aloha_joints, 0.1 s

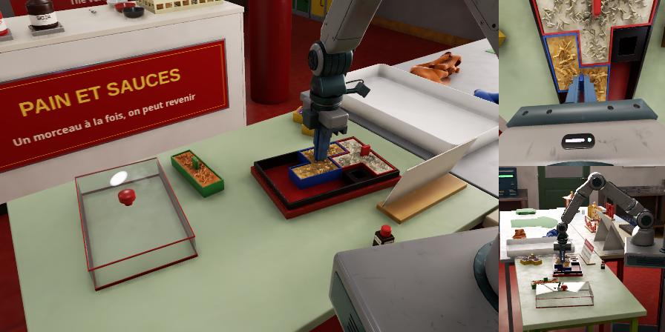R joints -11 47 -2 103 4 30 84, 566 86 55, 0 1 -100, -98 -21 0, 8. Torso joints 583. Base. Camera -152 379 536, 82 -14 -56, -19 -98 -2
[-0.194, 0.826, -0.036, 1.792, 0.063, 0.521, 1.471, 0.07, 0.583, 0.000, 0.000, 0.000]

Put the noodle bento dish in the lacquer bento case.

[-0.194, 0.829, -0.036, 1.791, 0.064, 0.519, 1.471, 0.30, 0.583, 0.000, 0.000, 0.000]
